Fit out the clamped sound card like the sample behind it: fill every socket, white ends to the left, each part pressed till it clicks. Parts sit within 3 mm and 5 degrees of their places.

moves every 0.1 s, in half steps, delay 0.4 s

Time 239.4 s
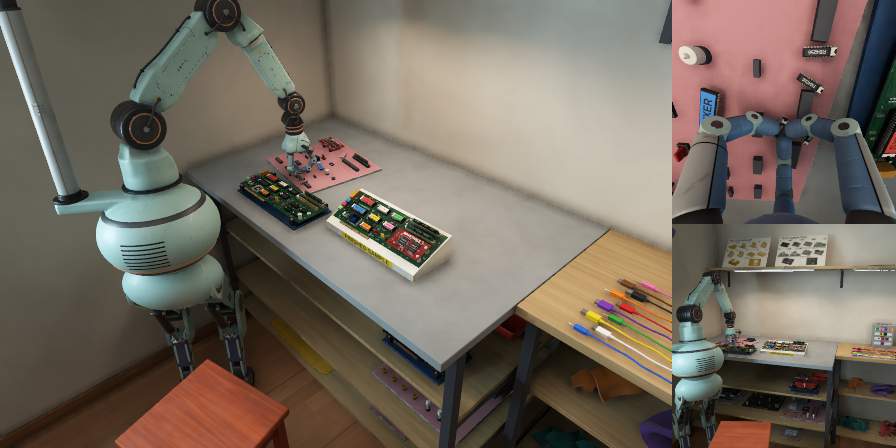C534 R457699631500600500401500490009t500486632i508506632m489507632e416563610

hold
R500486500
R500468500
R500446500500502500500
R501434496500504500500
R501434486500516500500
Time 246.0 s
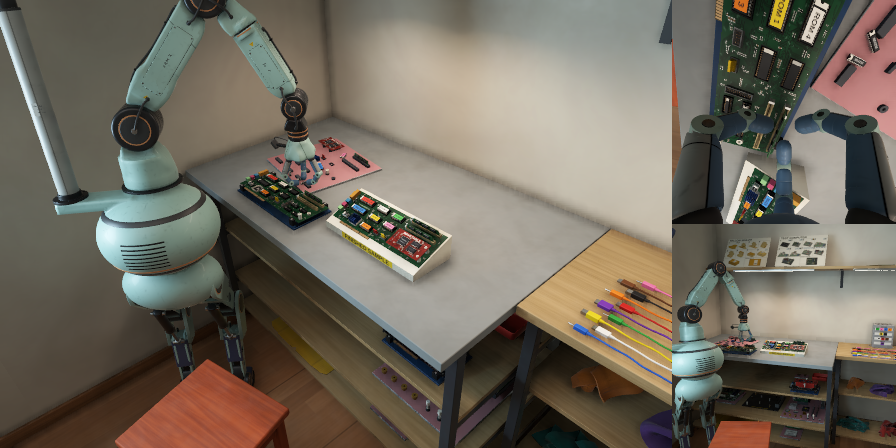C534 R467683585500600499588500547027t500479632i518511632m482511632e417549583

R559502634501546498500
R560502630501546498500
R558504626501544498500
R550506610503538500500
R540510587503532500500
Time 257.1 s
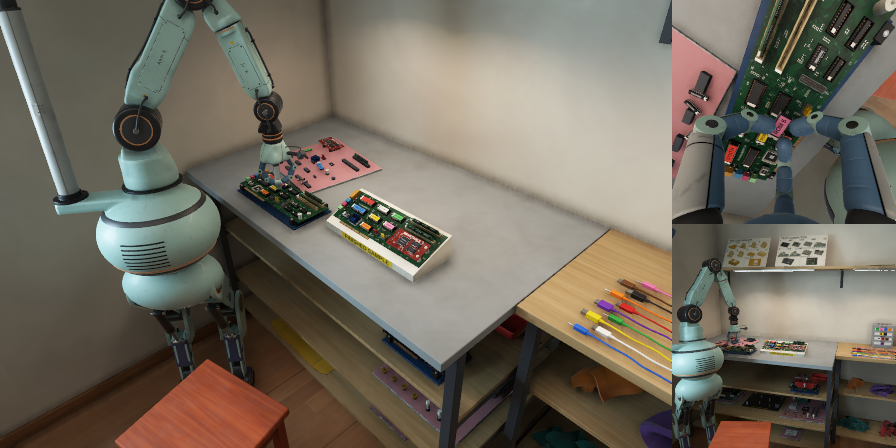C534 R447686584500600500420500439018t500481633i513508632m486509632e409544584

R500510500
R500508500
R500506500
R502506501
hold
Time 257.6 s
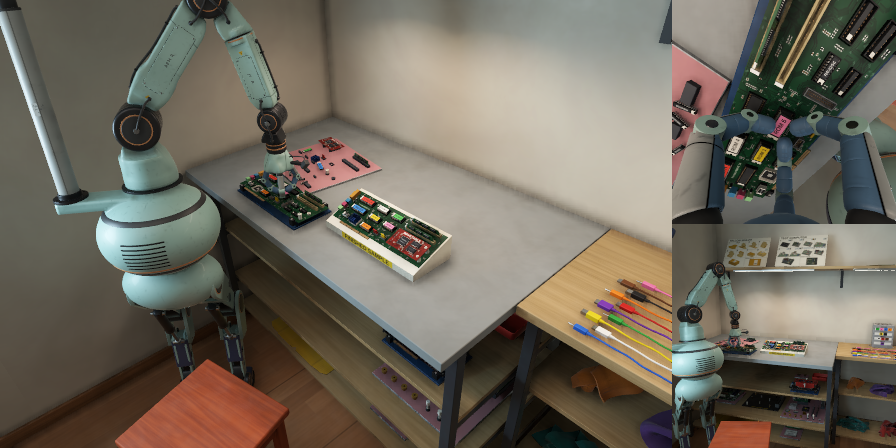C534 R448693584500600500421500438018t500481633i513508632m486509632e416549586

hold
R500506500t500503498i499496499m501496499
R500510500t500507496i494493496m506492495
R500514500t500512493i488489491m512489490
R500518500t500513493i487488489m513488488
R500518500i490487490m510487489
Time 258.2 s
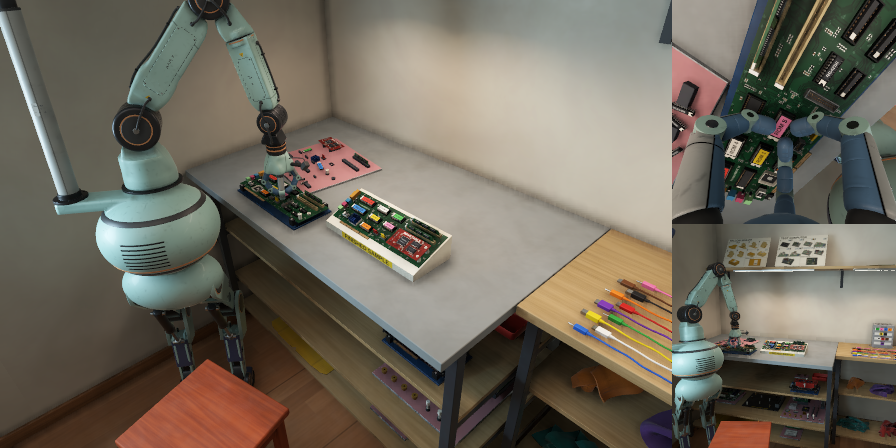C534 R448694584500600500421500438018t500481632i513509632m487509632e417550586

R498518499t500512496i491488490m509489491
hold
hold
R497518500t500514495i489487488m511487489
R497520500t500516493i486485485m513486486
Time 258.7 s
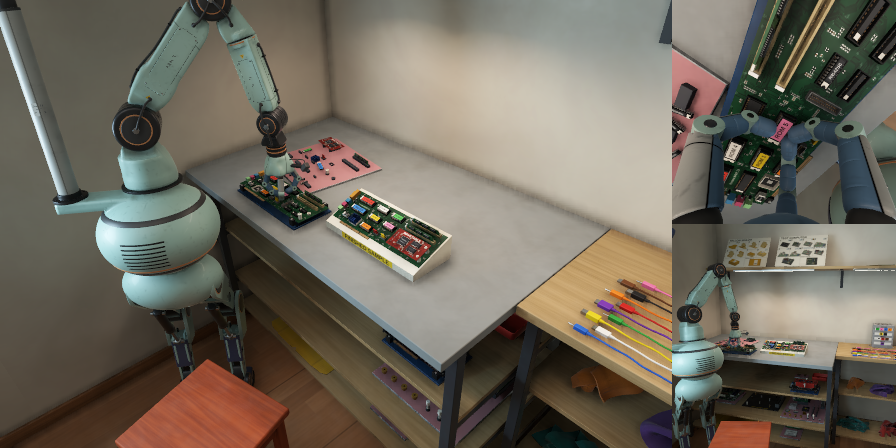C534 R449695584501600500421501438012t500482628i506510629m493510629e418551586

R497522500
Rm514485486
R498522499
hold
hold
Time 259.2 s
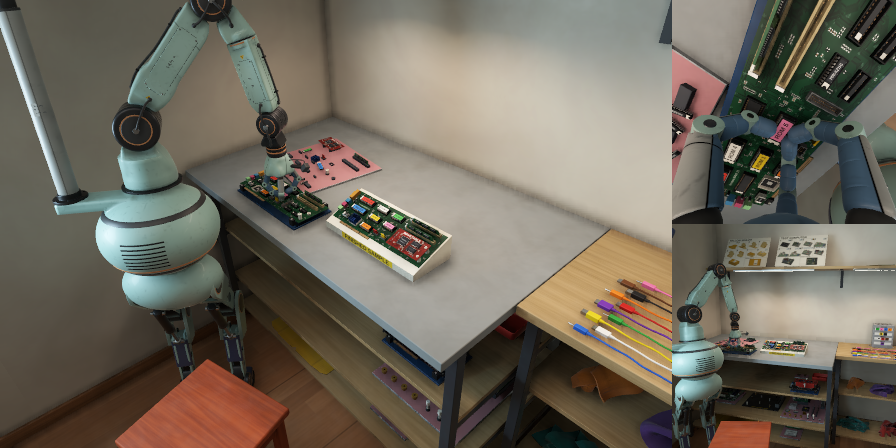C534 R449696584501600500421501438012t500483628i506511629m493511628e419551586

R498516499t500508497i492492493m508492494
R498510499t500500499i499500500m501500500
R498506499t500498500i502501500m498501500
R498500499t500497500i503502500m497502500
R500486500t500497501
R500470500i503502501m497502501
R499458502500498500500t500500502i507501502m494501502
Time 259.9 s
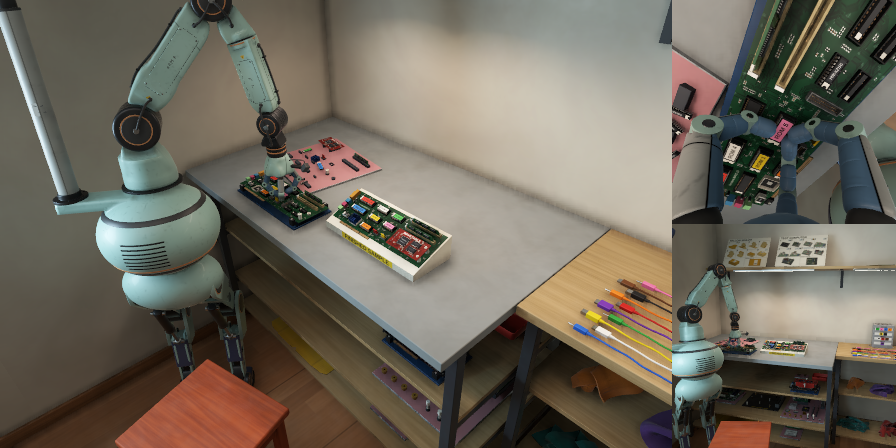C534 R448696584501600500421501438012t500482628i506510629m493510628e419551586

R499454502500496500500t500500503i508500503m493500503
R500466507500482500500t500500503i507499502m493499503
R502482514500464500500t500499502
R505494526499440502500i503499501m497499501
R508498536499420502500t500500501
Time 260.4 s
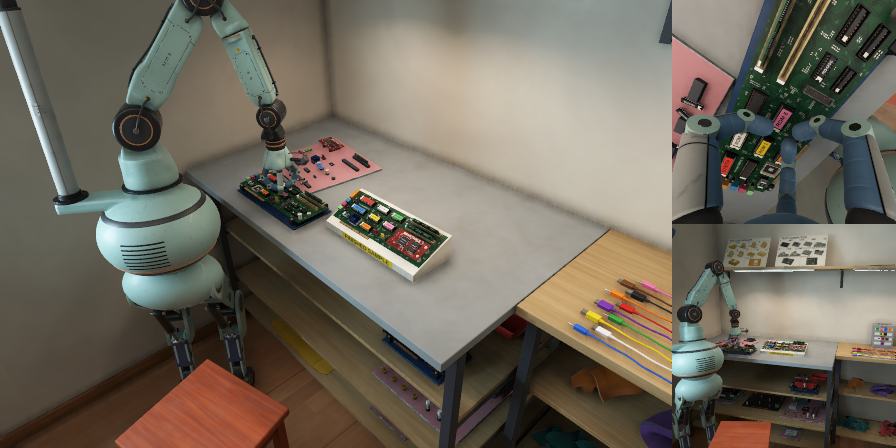C534 R448689584501600500422501438021t500479629i512512630m488513630e414547585

R509500542502406501500t500500501
R508500543502400501500
R506500545502398501500
R506500545502396501500
R509500544500398500500
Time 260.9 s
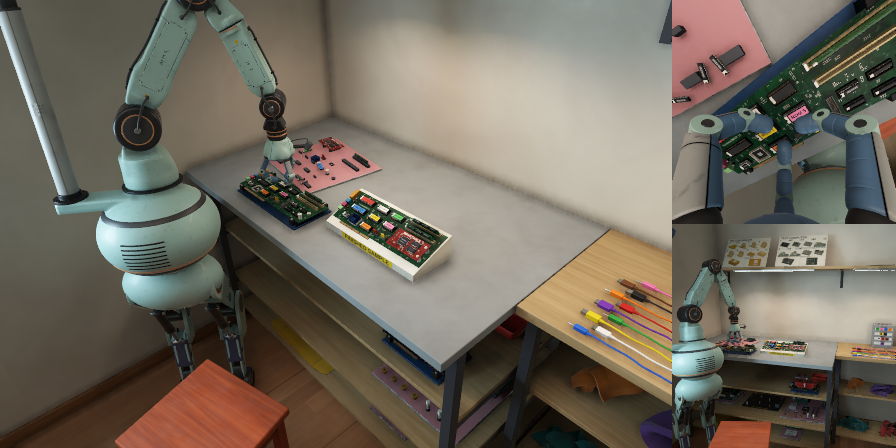C534 R449685591500600500464500407027t500478632i518511632m482511632e409545587

R509500544500398500500
R508502543502398501500
R506502545502398501500
R506500545502398501500
R508500543502398501500
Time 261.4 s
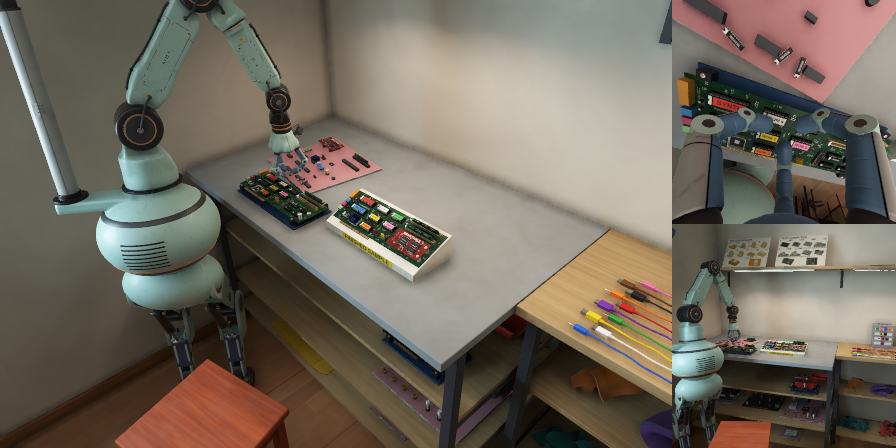C534 R452685603500600499557500418027t500478633i519511632m481511632e409547593

R509500544502398501500
R509500544502396501500
R506500545503398500500
R506500542501402498500
R506500535500416500500
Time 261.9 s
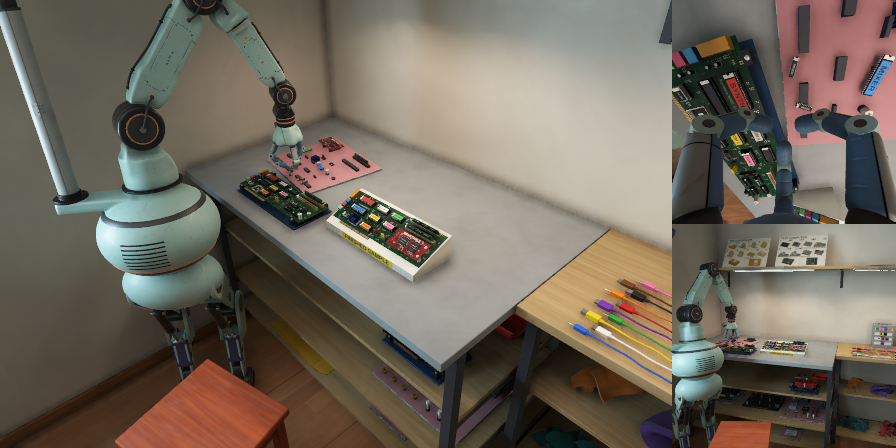C534 R453685615499600499600501501027t500478633i519511632m481511632e409549598

R506500529500432500500
R503500520500458500500
R501500508500480500500
R500500503502492501500
hold
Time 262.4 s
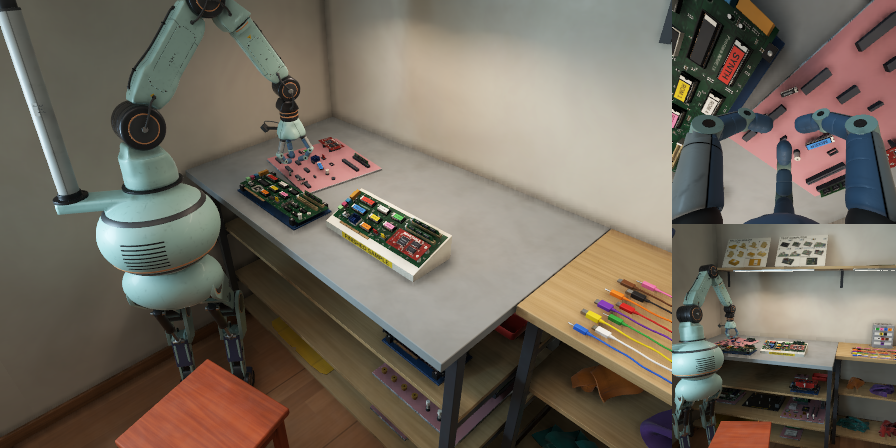C534 R455685626500600500563500578027t500478633i519511632m481511632e409552603

R501500498500500500500
hold
R500500500
hold
Rt500497504
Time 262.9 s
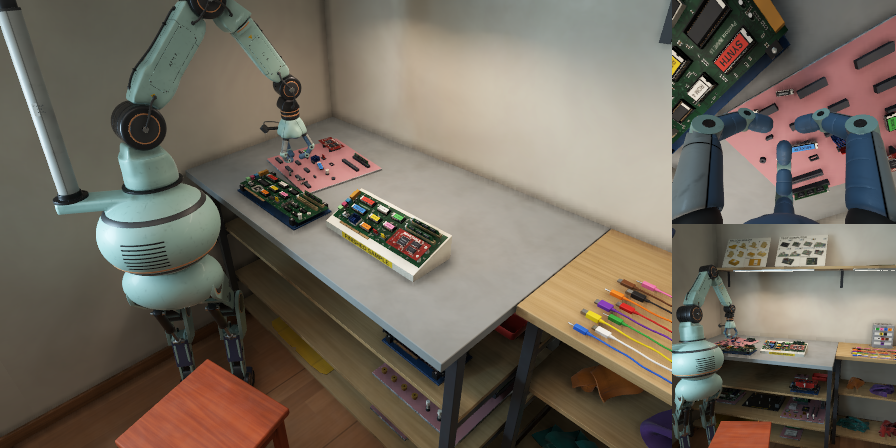C534 R456685628500600500550500587027t500478633i519511632m481511632e409553604

Rt500496505
hold
Rt500499502
Rt500499502
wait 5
R499510502
R496522502
R493532502
R490536503
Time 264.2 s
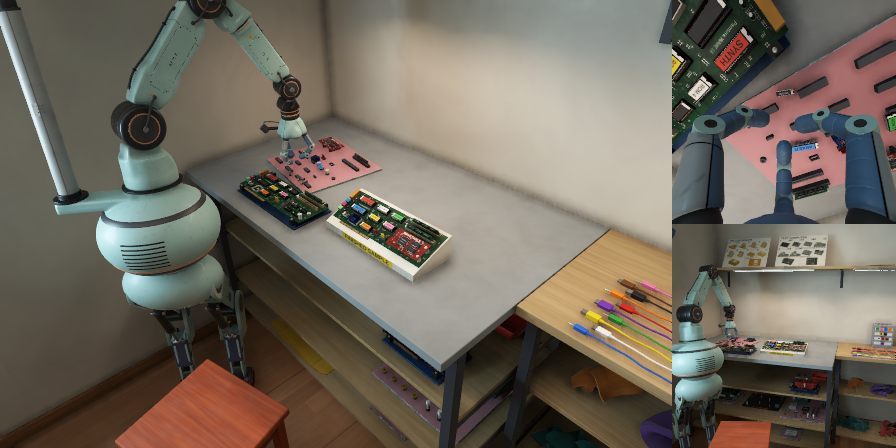C534 R456685628500600500550500587030t500473639i519511632m481511632e409553604

R493538502
R496534502
R497526500
R500518500
R500512500
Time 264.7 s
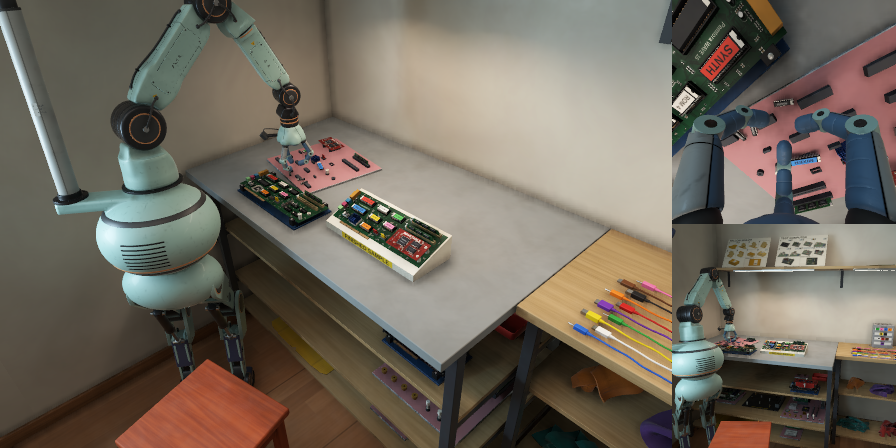C534 R454692629500600500550500587030t500473639i519511632m481511632e411556607

R499506502
R495502504
R492500507
R494500505
R499500502
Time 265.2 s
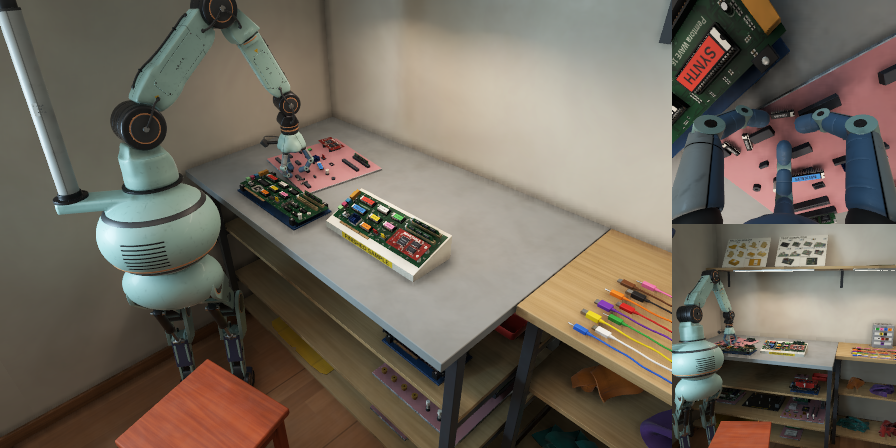C534 R454698629500600500550500587030t500473639i519511632m481511632e414560609

R501494498
R502488497
R501478498
R500468500
R500456500
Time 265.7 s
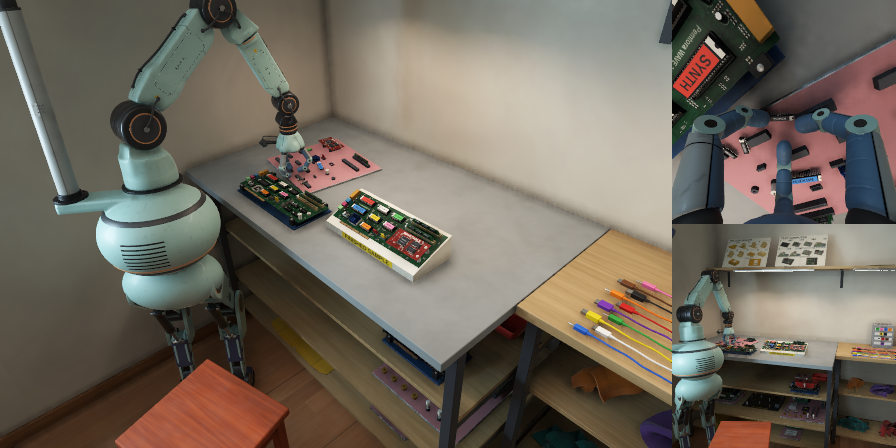C534 R453698630500600500550500587030t500473639i519511632m481511632e413560610

R501450498500502500500
R500460497500514500500
R498476496500530500500
R499490494500550500500
R500498493500566500500
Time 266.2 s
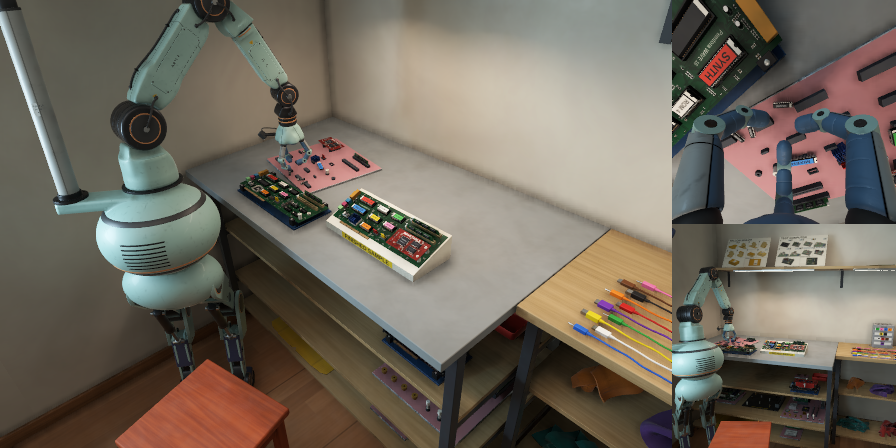C534 R453689630500600500550500587030t500473639i519511632m481511632e410555607

R499500492500576500500
R497500490500582500500
R497500490500572500500
R499500492500556500500
R499500494500536500500
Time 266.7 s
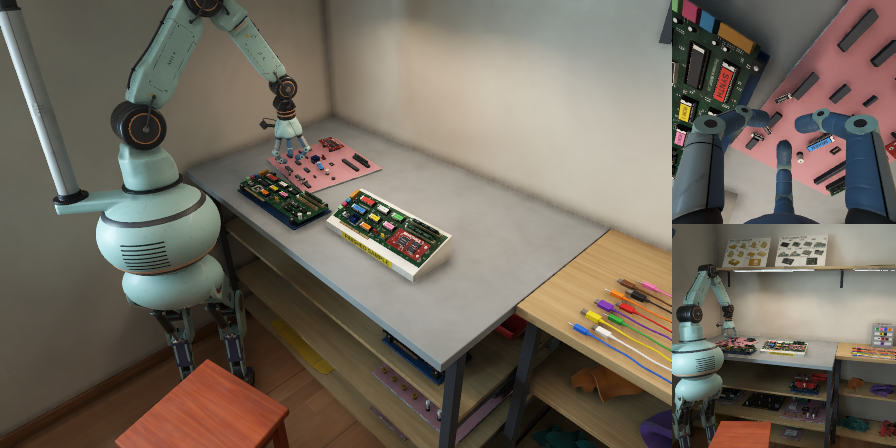C534 R453685628500600500582500558030t500473639i519511632m481511632e407551604

R500500497500518500500
R500500500500506500500
hold
hold
R500500500498496499500t500511493i496498500m504498500
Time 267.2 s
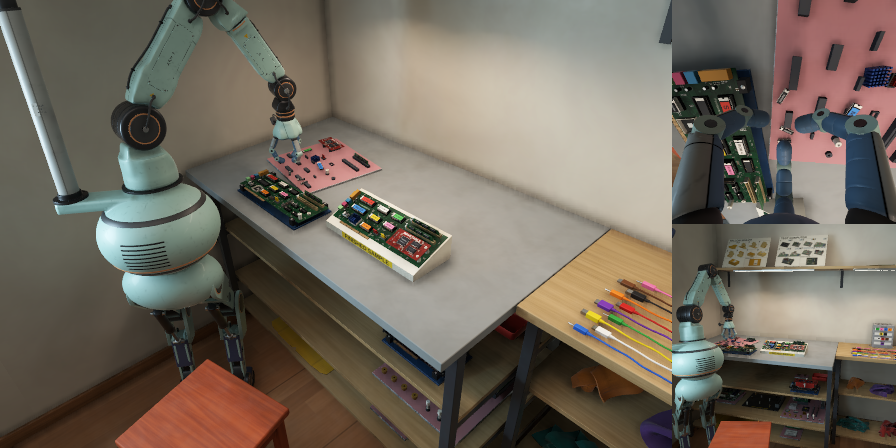C534 R452684626500600500600500508030t500473639i519511632m481511632e407551603

R499500502498486499500
R498500503500466500500t500508495i496498500m504498500
R496500505500444500500t500502498i498499499m502499499
R495500506499424502500t500506495i491495494m508495494
R494500505499410502500t500502498i496498498m504497498
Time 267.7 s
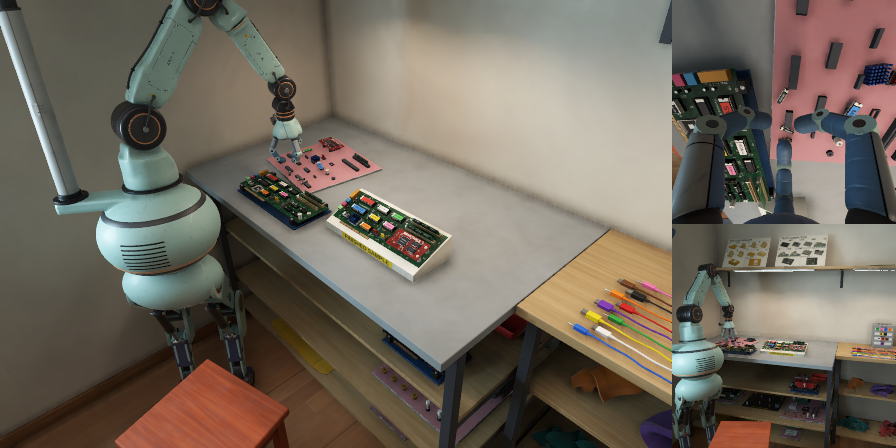C534 R452684626500600500600500510024t500480636i517510632m483510632e407551603

R494500505502406501500t500505497i491495495m508495495
R492500507502402501500t500497503i504502504m497502504
R494500508500402500500
R494500508500402500500m495503504
R494500508500402500500
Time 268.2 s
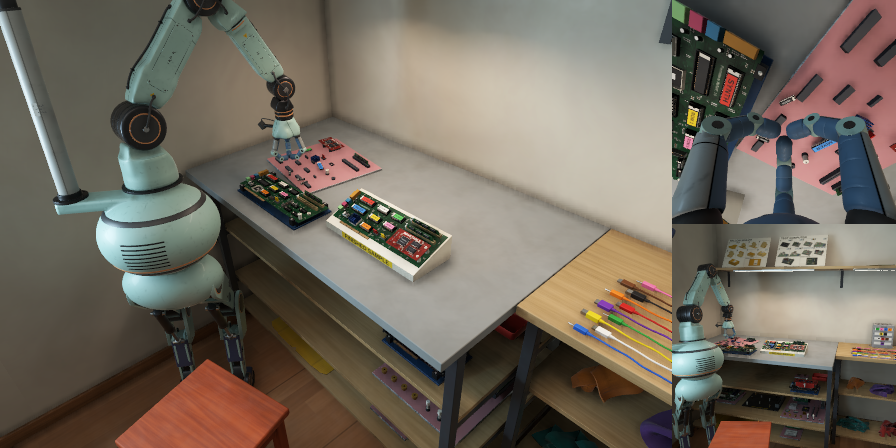C534 R451684627500600500573500568008t500487630i510506629m490506629e406551604

R494500505500402500500
R494500505500402500500
R494500508500404500500
R494500508500404500500
R494500508499402502500
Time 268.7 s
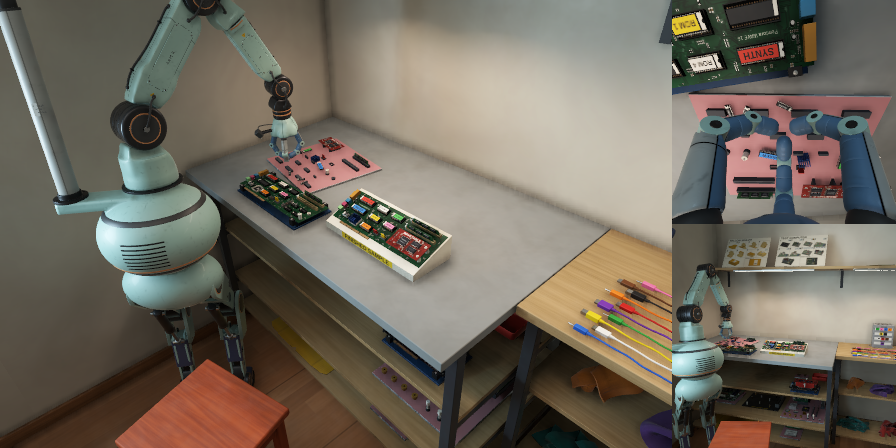C534 R449684629500600500490500599015t500485632i513508633m487508632e405551605

R492500507499404502500
R494500505502406501500
R495500506502420501500
R496500505500436500500
R498500503500460500500
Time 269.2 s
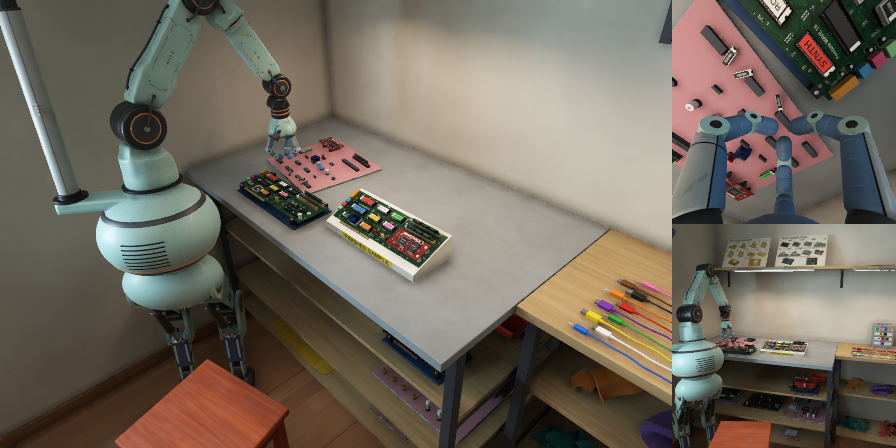C534 R447684631500600500414500551015t500484632i514508633m487508632e404551606

R499500502500480500500
hold
R500500500500498500500
hold
hold
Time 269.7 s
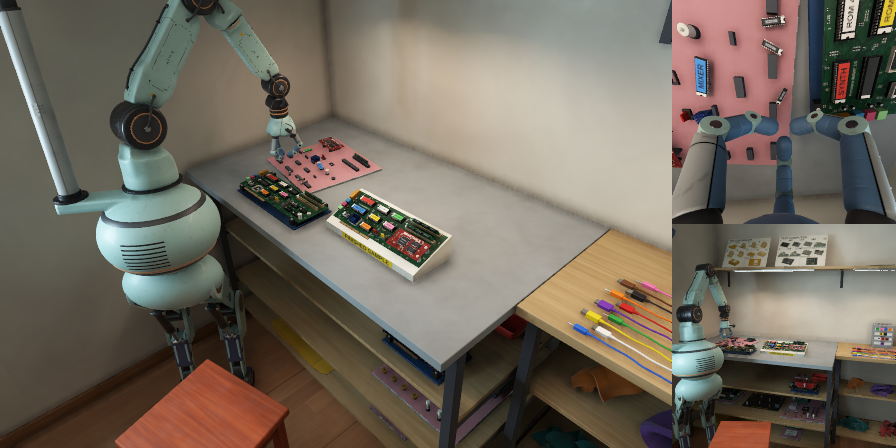C534 R446684633500600500400500495015t500484632i514508633m487508632e404551606

R501500498500508500500
R501500498500518500500
R502500497501538498500
R504500495501562498500
R505500494500586500500
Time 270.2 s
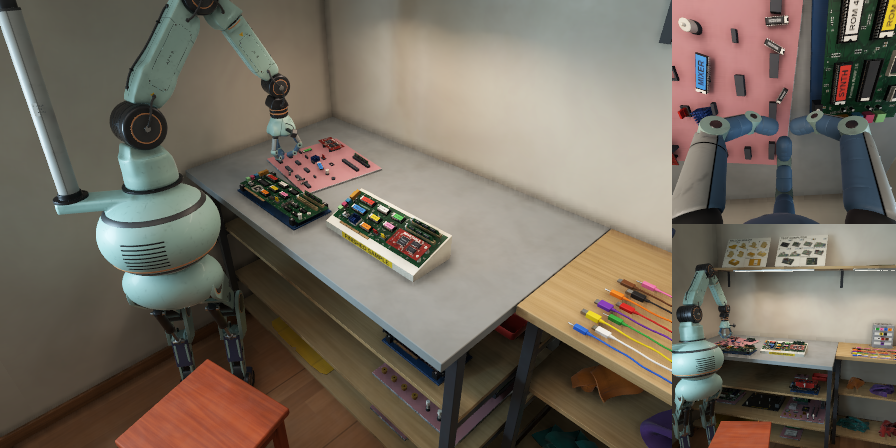C534 R446684633500600500400500494015t500484632i514508633m487508632e404551606

R508500493500602500500
R508500493500608500500
R508500493500612500500
R509500492500610500500
R509500492500610500500
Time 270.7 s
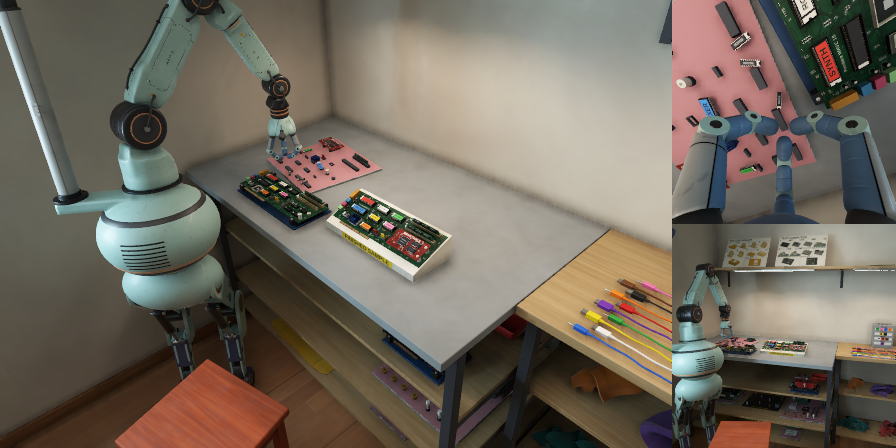C534 R447684631500600500412500547015t500484632i514508633m487508632e404550606

R508500493500612500500
R506500492499610502500
R506500492499612502500
R509500492498612499500
R509500492498610499500
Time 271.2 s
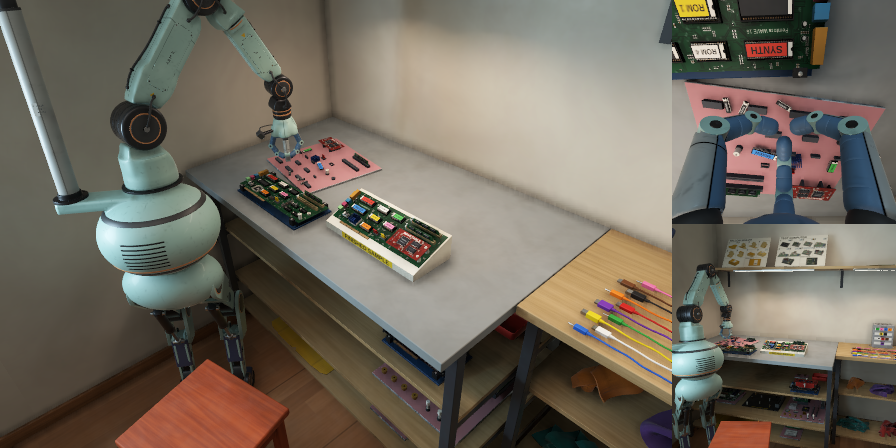C534 R450684629500600500496500600015t500484632i514508633m487508632e405551605

R508500493500606500500
R506500495501592498500
R504500495500572500500
R502500497500544500500
R501500498500522500500
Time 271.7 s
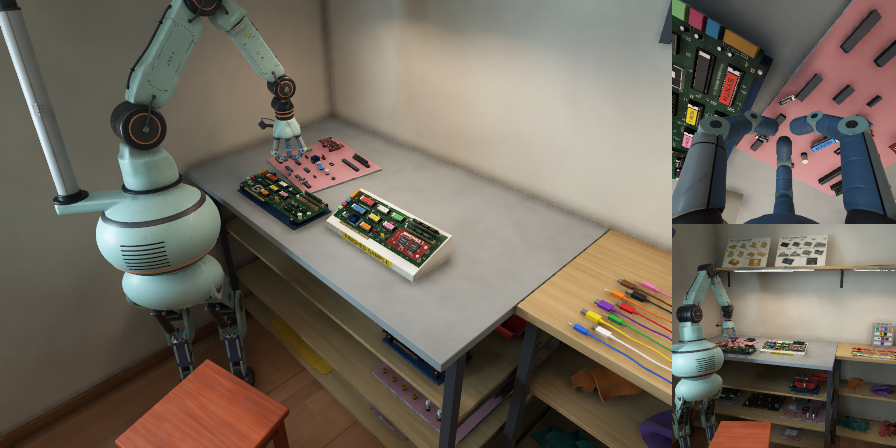C534 R452684627500600499585501553015t500484632i514508633m487508632e406551604

R501500498
R500500500500502500500
hold
R500500500
hold
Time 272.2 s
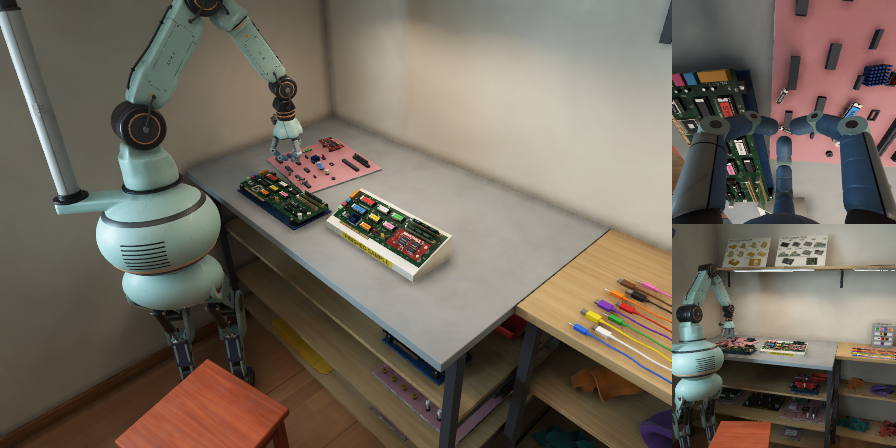C534 R452684626500600500600500508015t500484632i514508633m487508632e407551603

hold
R498512503
R494524508
R492534511
R492540511500502500500
R493542510
R495538506
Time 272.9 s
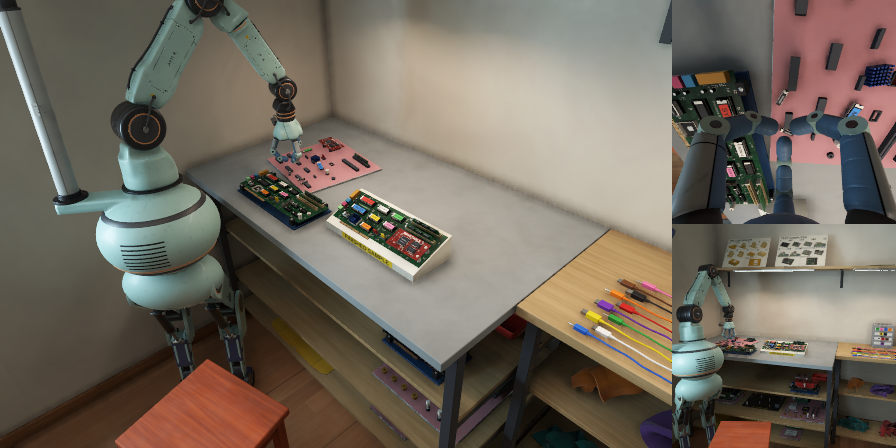C534 R452686627500600500600500507015t500484632i514508633m487508632e408552604

R498528503
R499520502
R500514500
R500508500
hold
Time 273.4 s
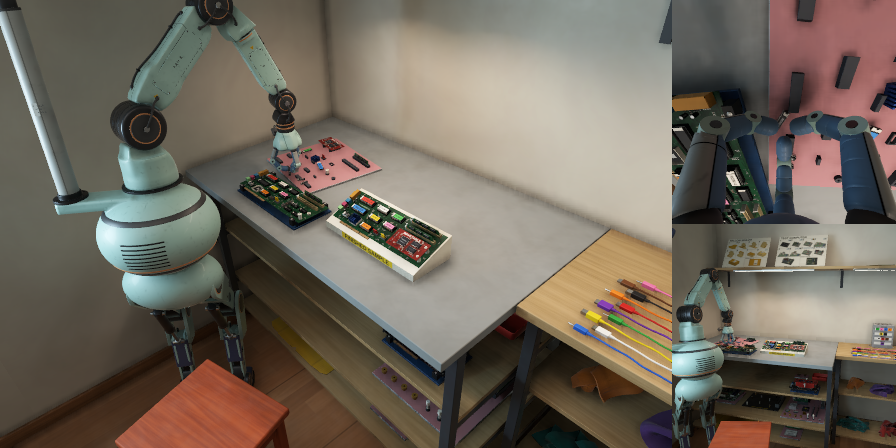C534 R450696629499600500600501506015t500484632i514508633m487508632e412558609

hold
Rt500505500i496497500m504497500
hold
Rt500505500i496497500m504497500
Rt500500499i495497500m500500499
Ri495496499
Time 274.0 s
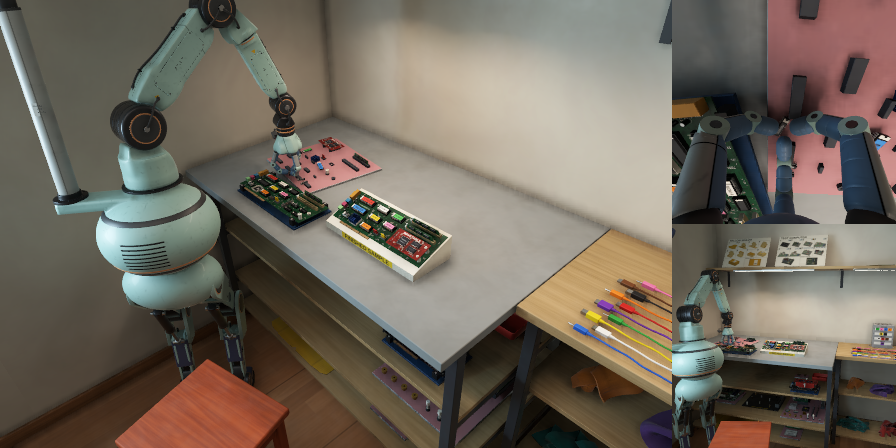C534 R450699629500600500600500507015t500485633i513508633m487508632e413560610

Ri494496499
Rt500502499i498498497m502498499
Rt500503499i499498497m503498499
hold
Ri500497499
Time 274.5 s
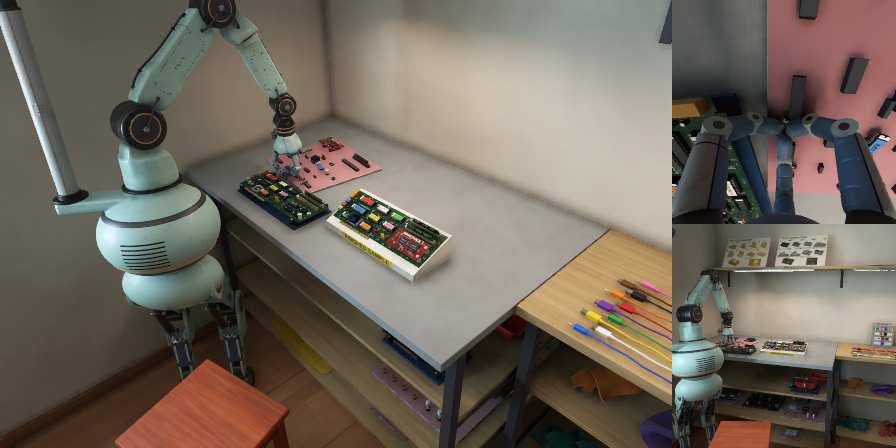C534 R450699629500600500600500507008t500486633i508506634m489507632e413560610

Rm501498499
hold
hold
R500486500
R500468500
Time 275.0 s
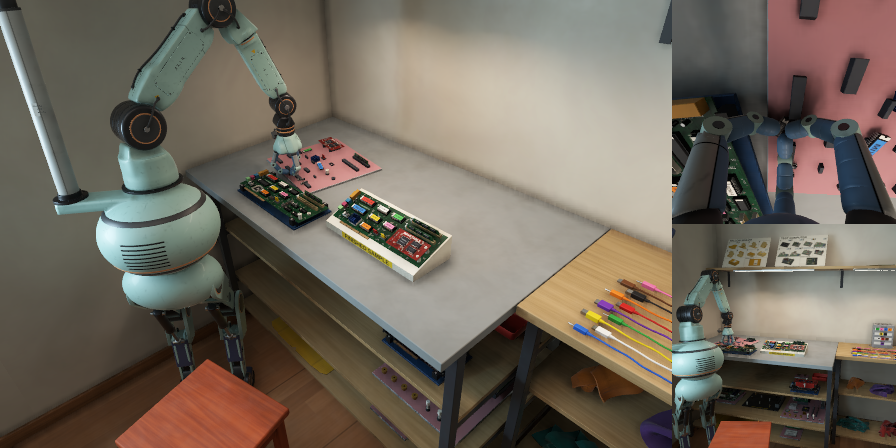C534 R450699629500600500600500507007t500486633i507506633m491506632e413560610

R501448498
R502436494498498499500
R503434480500494500500
R503442460500488500500
R509464432500482500500
R512484407500476500500
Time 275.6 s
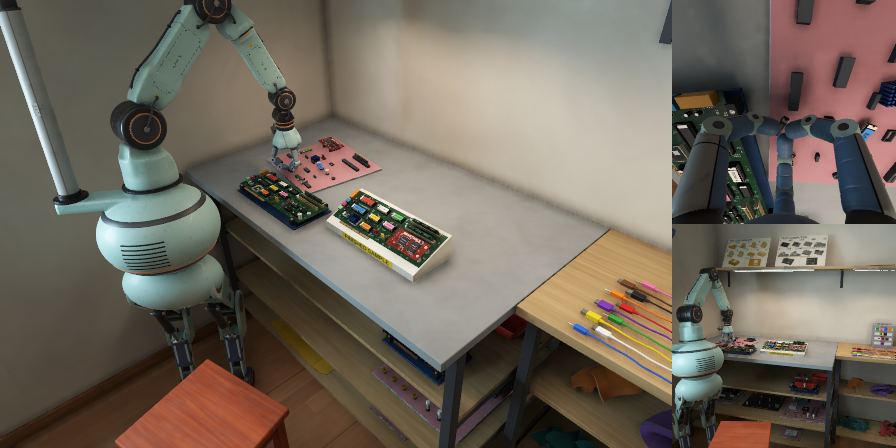C534 R450692629500600500600500507006t500486633i507506633m491506632e410556608

R513496392499470502500
R512500384499468502500
R514500381498468499500
R515500384498468499500
R513500382497468500500
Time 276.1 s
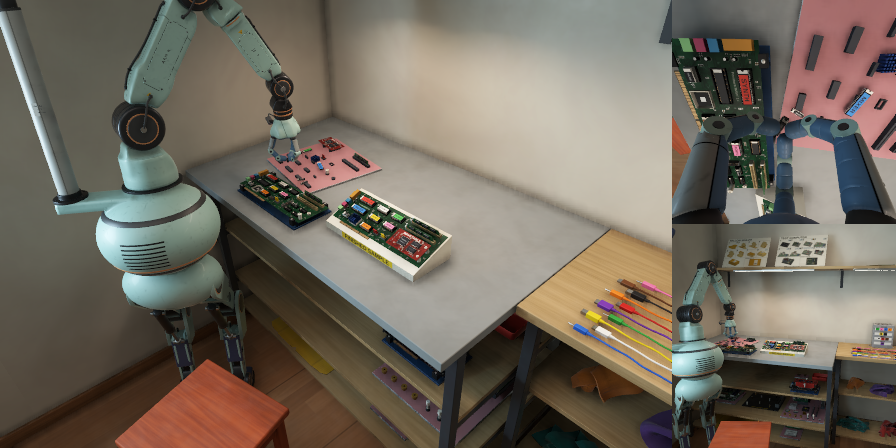C534 R452680614500600501598499520006t500486633i507506633m491506632e405546596

R512502387497470500500m500498500
R512504404500474500500
R510504423500478500500i499498498m501499499
R507504450497486500500
R502504477497494500500
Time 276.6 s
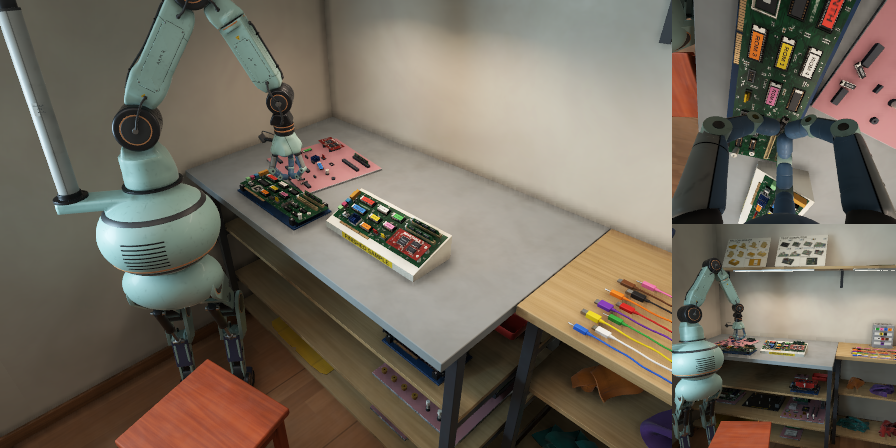C534 R456680582500600501587500549006t500486633i507506633m491506632e410543582

hold
R501502498498498499500
hold
hold
hold
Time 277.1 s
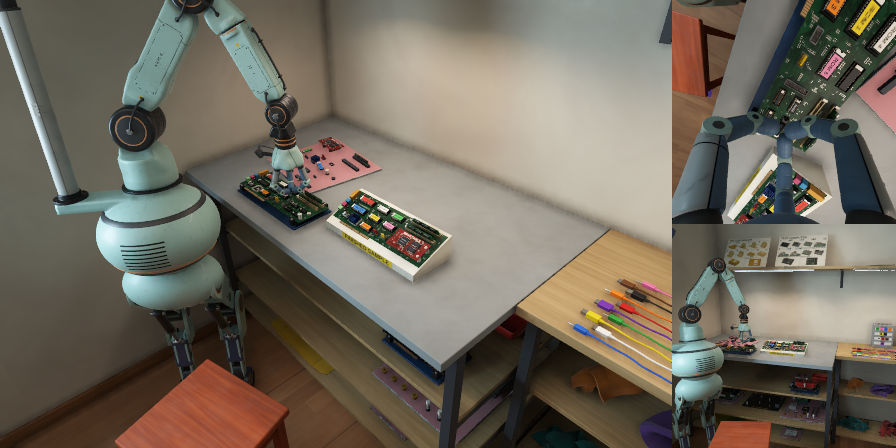C534 R458680564500600500578500563006t500486633i507506632m492506632e413543572

R494510501
R489522502500502500500
R488532503
R486536505
R489536504
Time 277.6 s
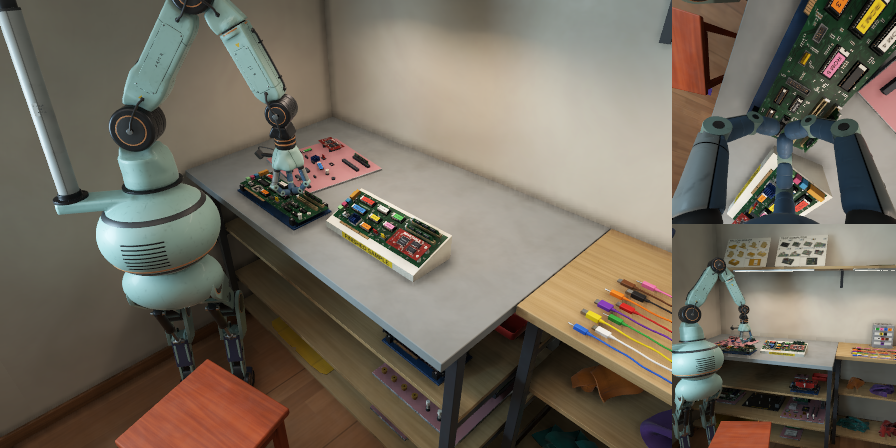C534 R458681564500600500577500563006t500486633i507506632m492506632e414544572

R492532501
R496524499
R497516500
R500510500
R500508500
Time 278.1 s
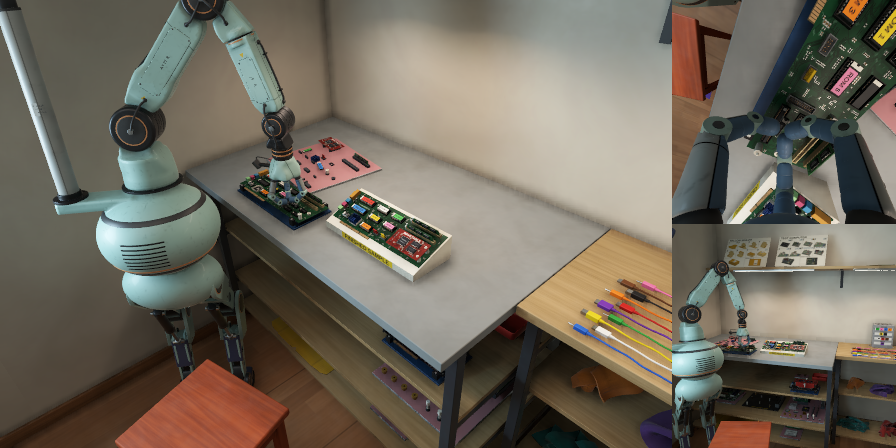C534 R455690565500600500578500563006t500486633i507506632m492506632e419548573

R502506501
R500506500
hold
hold
R500506500t500503499i498496499m501497499
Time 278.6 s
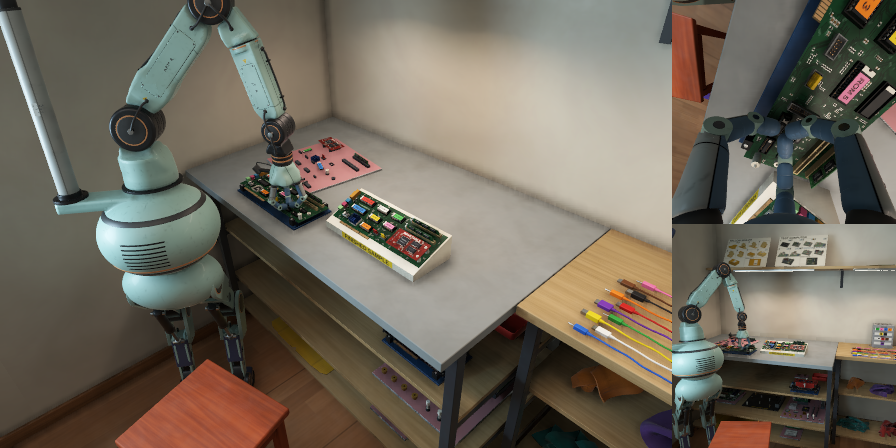C534 R455694565500600500578500563006t500487633i507506632m492507632e422550574

R500508500t500505497i495495496m504496497
R500510500t500507496i493493494m507494495
R500514500
R500514500
R502514501
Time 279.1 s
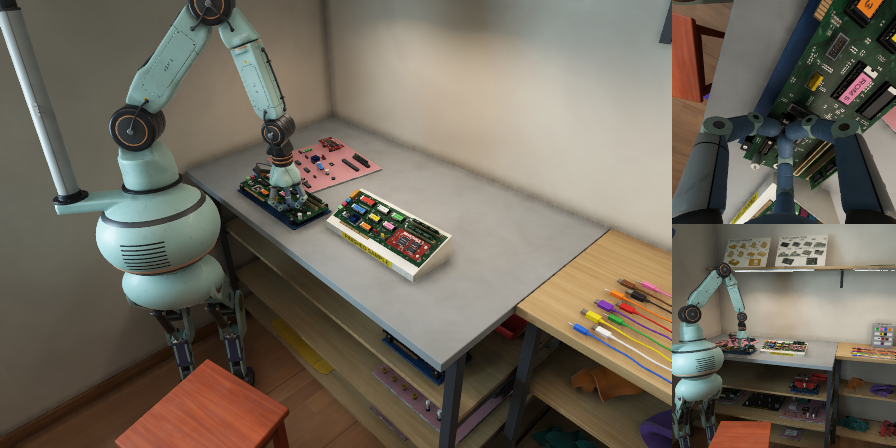C534 R455694565500600500578500563006t500487632i507507632m492507632e423551574

hold
R502514501
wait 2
R502508501t500503499i497496497m503496498
R502500501t500501500i499500500m501500500
R500486500t500498500i502501500m498501500
R499472502t500496500i504502500m496502500
R499456502t500491500i511505500m491505500
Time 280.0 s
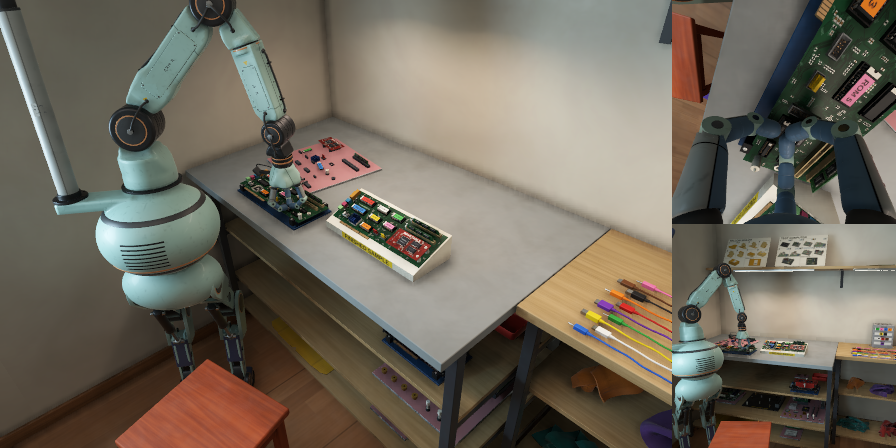C534 R454695565500600500578500563005t500487630i505507631m493507631e423551574

R501450506500502500500t500493501i511504501m490504501
R503462522500512500500t500496502
R505476546500522500500i505501501m495500501
R506490579500536500500t500499501i502500500
R507498608500550500500
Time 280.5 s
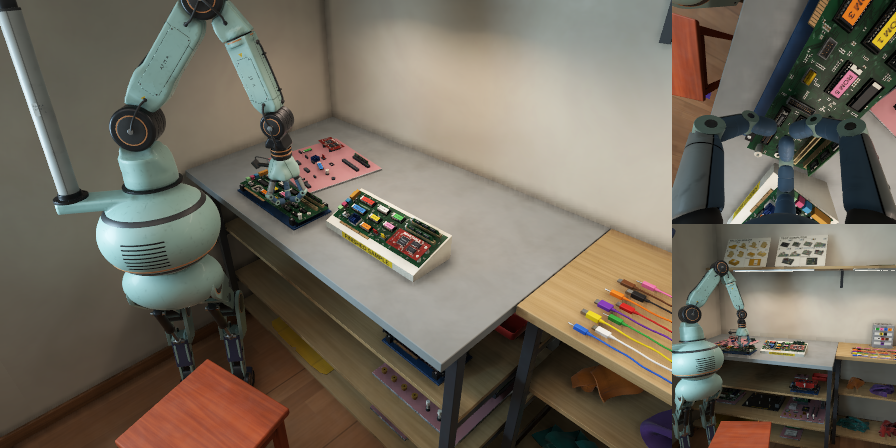C534 R454688565500600500578500563019t500481631i512510631m487510631e418547574

R508500626500558500500
R509500632502562501500
R509500634503564500500i501500500
R510502637501564498500
R509502639501564498500
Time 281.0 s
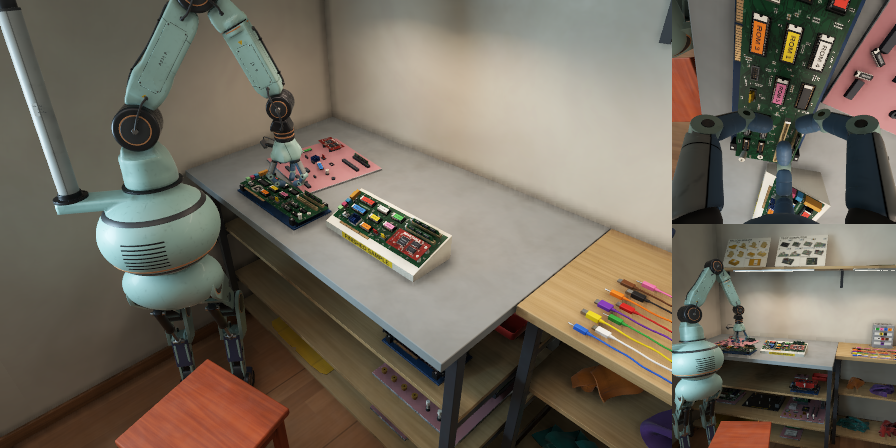C534 R456683585500600499594500534028t500478632i519512632m481511632e412545582

R510500637503564500500
R510500640503566500500
R511502636503564500500
R509502634503564500500
R509504632501562498500
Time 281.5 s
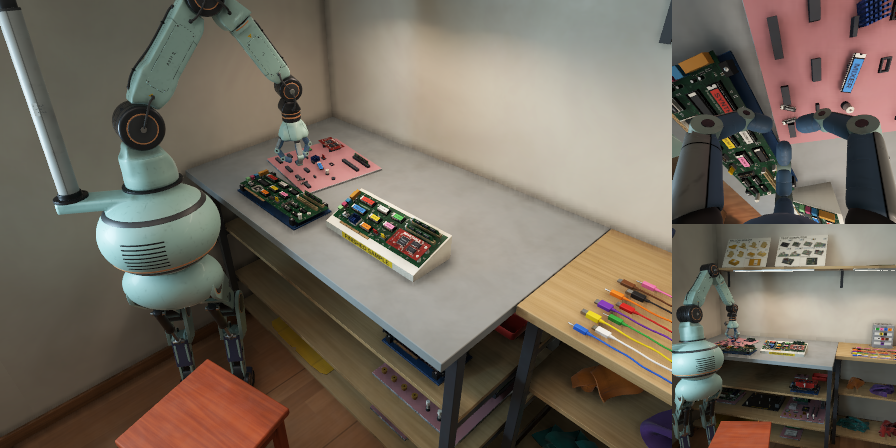C534 R458683622500600499597499476029t500477632i520512632m481511632e410550600

R508506616501554498500
R507506590503542500500
R505504556503526500500
R502504527502514501500
R500502510
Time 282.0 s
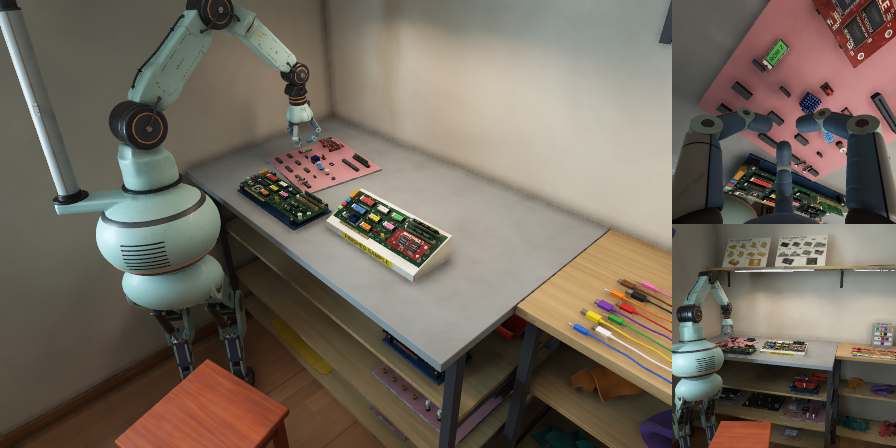C534 R460683659500600499568499426029t500477632i520512632m481511632e410562616

hold
R500502500501500498500
hold
R501500498
hold
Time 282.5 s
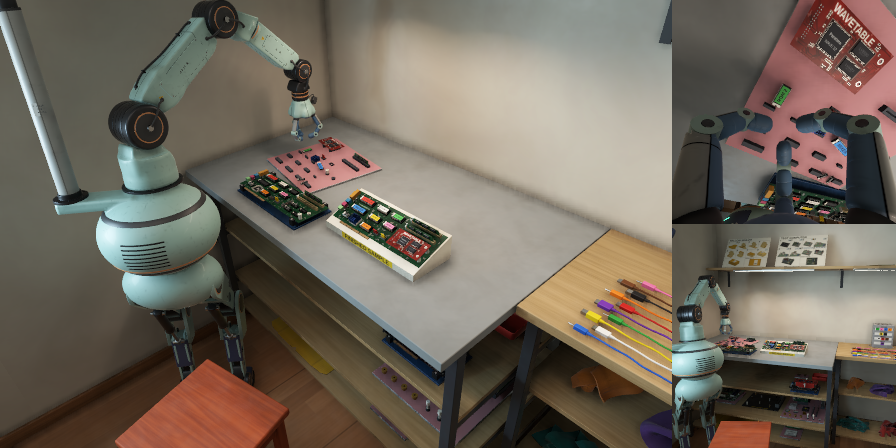C534 R461684669499600500553500415029t500477632i520512632m481511632e411569622

R500500500
hold
R500506503
R504516505
R506528509
R508538513
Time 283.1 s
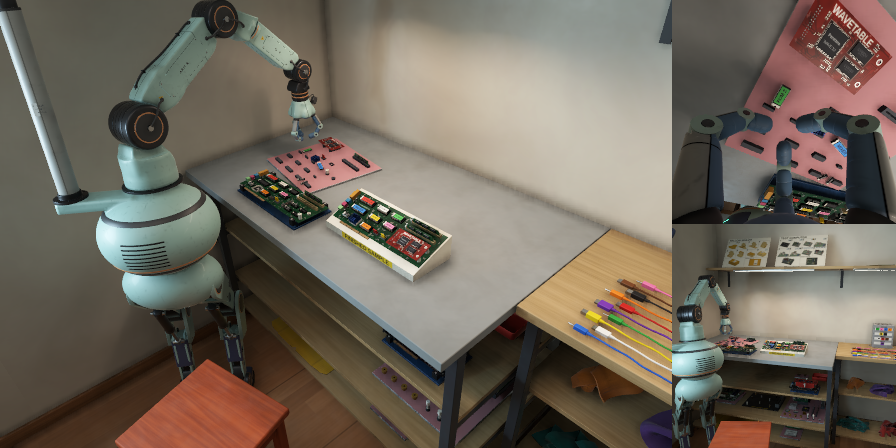C534 R461684669500600500553500415029t500477632i520512632m481511632e410569622

R506542512
R504538508
R502532504
R502526501
R502518501
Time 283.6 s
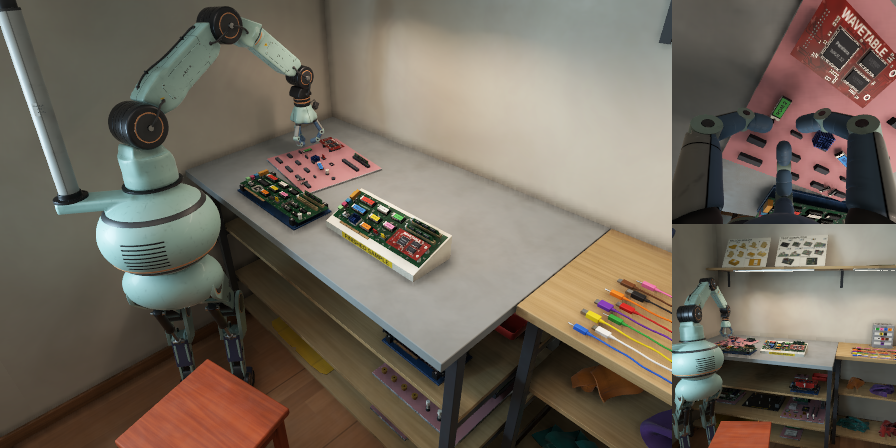C534 R462691672500600500553500415029t500477632i520512632m481511632e412574624

R500510500
R500504500
hold
hold
Rt500505500i496497500m504498500
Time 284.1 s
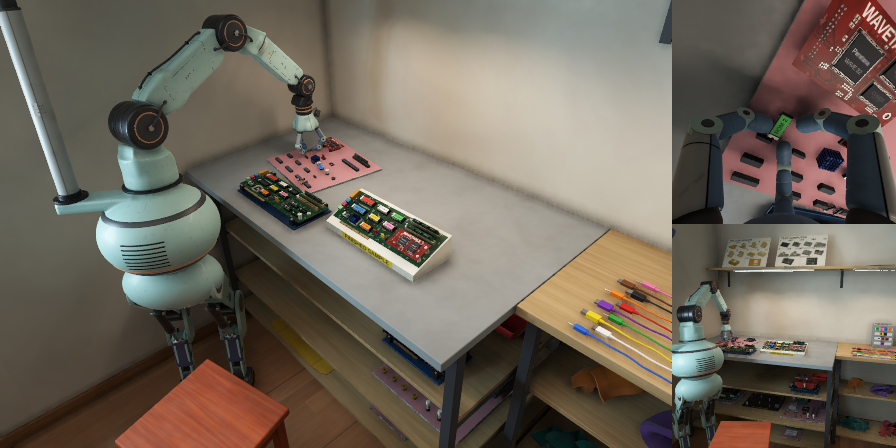C534 R463699673500600500553500415029t500477632i520512632m481511632e414580626

hold
Rt500504500i496498500
Rt500503500i496498500m504498500
Rt500499500i500499500m500499500
Rt500500499i499498499m501498499
hold
